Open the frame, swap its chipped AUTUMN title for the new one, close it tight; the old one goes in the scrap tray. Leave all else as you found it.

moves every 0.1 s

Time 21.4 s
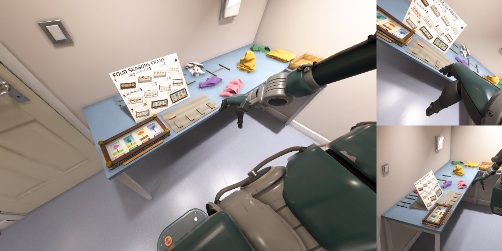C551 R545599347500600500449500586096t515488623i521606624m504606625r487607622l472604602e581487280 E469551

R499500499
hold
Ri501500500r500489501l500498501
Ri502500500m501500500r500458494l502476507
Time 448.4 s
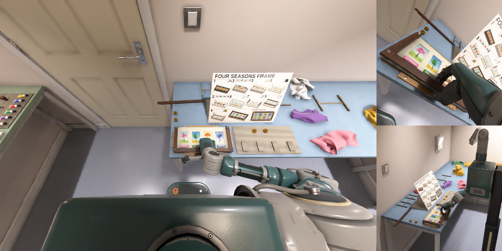C562 R519667303504600500499500600026t514525625i524566626m507566626r490543556l478542551e596610254 E500562

Rt501499500i499507499m499508498r500498507l501498505
R500500498i500502500m500502500l500499503
Ri500499500m500498500r500501503
Rm500497501r500500502l500500502
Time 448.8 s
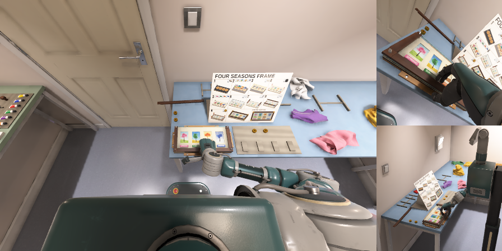C562 R519667302504600500499500600033t515523625i524572625m506572625r490541563l478540556e597610254 E500562

R499500500r500500502
R499500502
R499499504r500500501l500500502
R499498504r500499501
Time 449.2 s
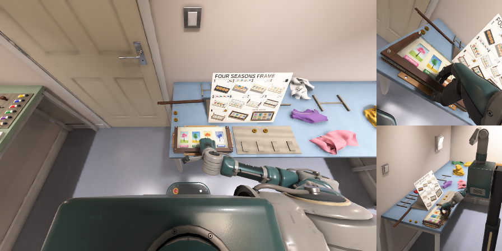C562 R519667303504600500499500600032t515523625i524571625m506570625r490541565l478540558e596610254 E500562

R499495502
R499491500l501499501
R499489499
R499489499
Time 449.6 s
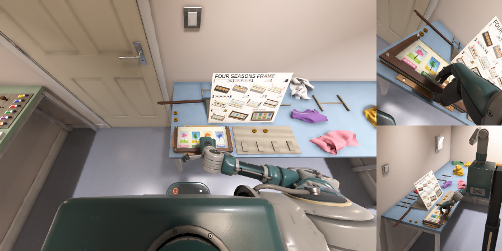C562 R519664304504600500499500600032t515523625i524571625m506570625r490540566l479539560e597609255 E500562

R499493499
R499497500
hold
hold
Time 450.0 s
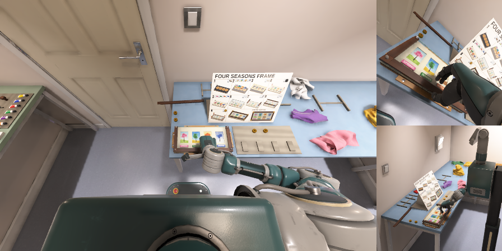C562 R519662304504600500499500600032t515523625i524571625m506570625r490540566l479539560e597609255 E500562

hold
R500493499500500502500
R499486501500500504500e508491503
R495487510e502495510
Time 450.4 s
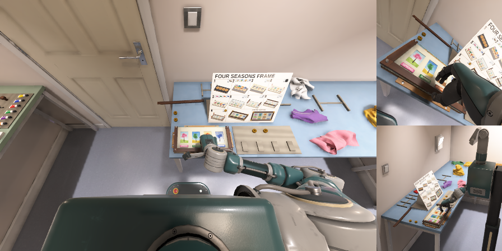C562 R518659305501600500499500600032t515523625i524570625m506570625r490540566l479539560e598608256 E500562

R491493521500500501500
R486497533
R482499543
R480499548e477506531
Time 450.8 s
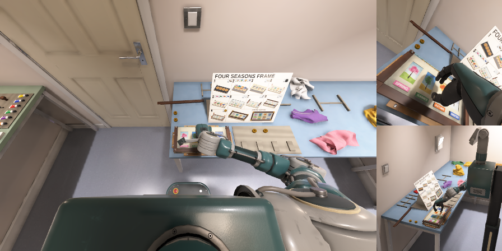C562 R513658318500600500499500600032t515523625i524570625m506570625r490540566l479539560e592610265 E500562

R480499549e476504533
R480499549e474503531
R479499549e473501529
R480498549e472499529
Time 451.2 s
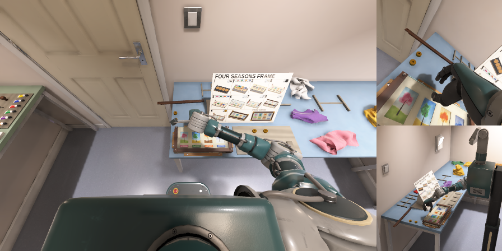C562 R504658343500600500499500600032t515523625i524570625m506570625r490540566l479539560e580612279 E500562

R480499549e471497529
R480499549
R480499549
R479499549
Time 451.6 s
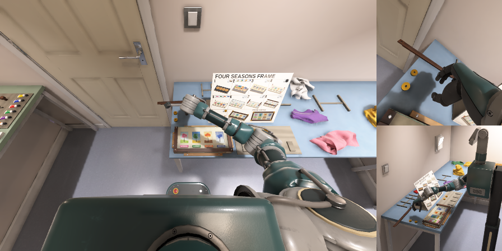C562 R495658365500600499499501600032t515523625i524570625m506570625r490540566l479539560e566610291 E500562

R480499549
R480499548e463485527
R481499547e461482526
R484500540e463483520
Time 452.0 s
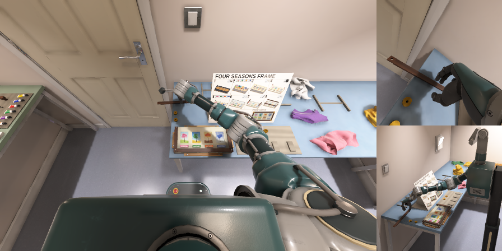C562 R488657383500600499499501600032t515523625i524570625m506570625r490540566l479539560e550604302 E500562

R487503530e468486514
R492511518
R496517509
R499519503
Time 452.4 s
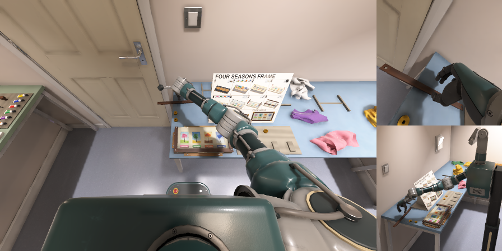C562 R484663393500600500499500600032t515523625i524570625m506570625r490540566l479539560e539600306 E500562

R499517500
R500511499
R499504498
hold
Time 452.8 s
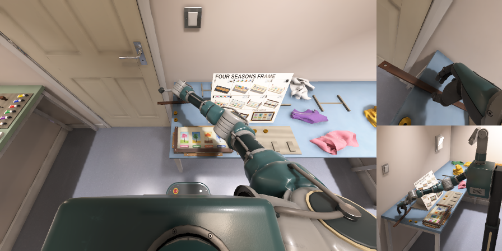C562 R484667393500600500499500600032t515523625i524570625m506570625r490540566l479539560e537601305 E500562

hold
hold
R501506498500497500500
R503513498500494499500
R503514498500495499500
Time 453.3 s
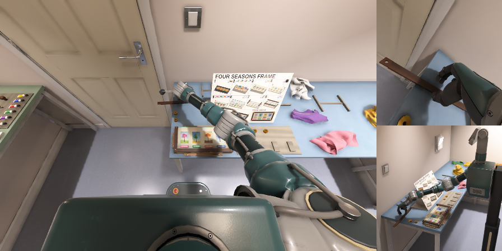C562 R485670393500600500495500600032t515523625i524570625m506570625r490540566l479539560e537601305 E500562

R500511498500497500500
R499510498
R499508498
R500505499
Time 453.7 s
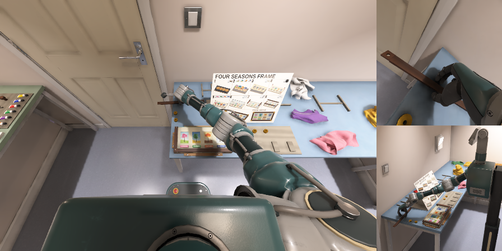C562 R485675393500600500492500600032t515523625i524570625m506570625r490540566l479539560e536602304 E500562

hold
Rt500501500
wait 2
Rt500506500i500497501m500495500
hold
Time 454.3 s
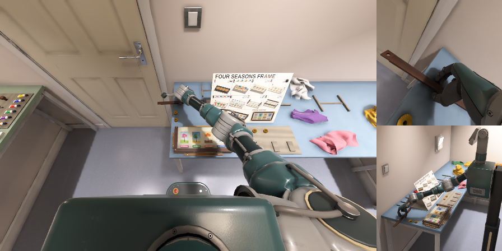C562 R485675393500600500492500600031t515523625i524570625m506569625r490540566l479539560e535602304 E500562

Ri500496500m500495500
Rt500507500i500494500m500495500
Ri500494500m500495500
Rt500507499i500495500m500495500
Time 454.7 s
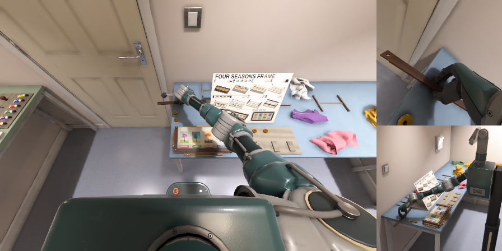C562 R485675393500600500492500600020t515528625i524564626m506562626r490540566l479539560e535602305 E500562

Rt500508499i500494500m500494500
Rt500504499i500494500m500500499
Rt500506498i500498499m500498498
Rt501512497i499497498m500496498r500501498l500501498
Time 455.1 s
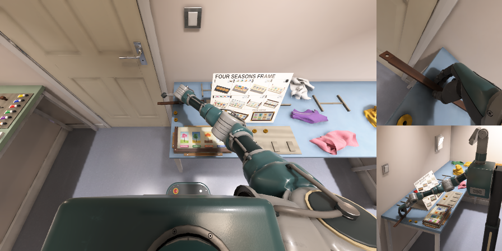C562 R485675393500600500492500600017t515528625i524560626m506561625r490540566l479539560e535602305 E500562

Rt501518495i499494497m500493498r500500497l501500497
Rt502518495r500500497l501500497
Ri499493498m499492497r500500497l501501497
Rr500500497l501500498
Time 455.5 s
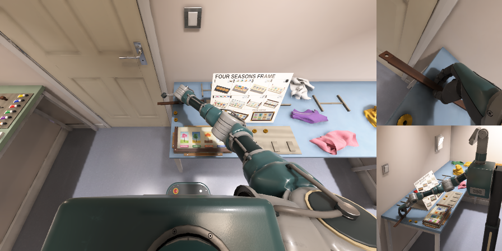C562 R485675393500600500492500600015t515530625i524560625m506560625r490540563l479539556e535602305 E500562

Rr500500497l500500498
Rr500500497l500500498
hold
Rr500501497l500501498
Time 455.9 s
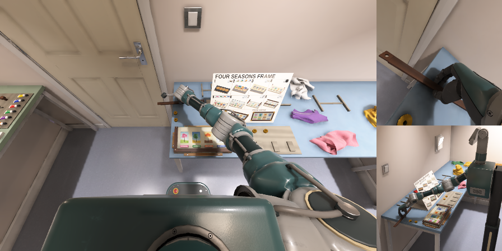C562 R485675393500600500492500600015t515530625i524560625m506560625r490540559l479540553e535602305 E500562

R500498499
R500493499
R500485499r500501499l500501499
R499478498
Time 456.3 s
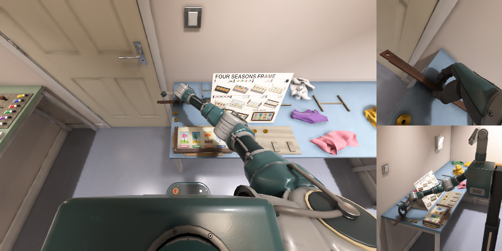C562 R486671393500600500492500600015t515530625i524561626m506560625r490541557l478541552e537602304 E500562

R499472496
R499467494i498492497r499501499e516494505
R498470485
R496481472
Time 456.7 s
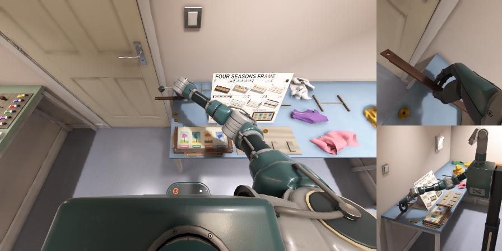C562 R485658388500600500492500600015t515530625i523560625m506560625r490542556l478541551e545601305 E500562

R494491459500501500500
R492497451
R491500447499501500500e516516482
R492501446e514514483
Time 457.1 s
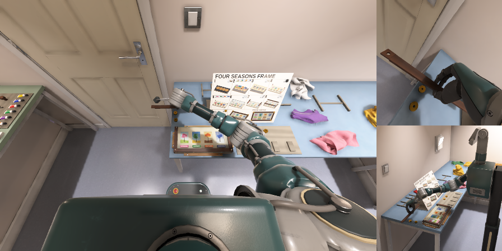C562 R482657368500600501494499600015t515530625i523560625m506560625r489542556l478541551e553608298 E500562

R496501450e514513482
R503501456499501500500e516512482
R516501464e524508483
R532501473500501500500e534502482
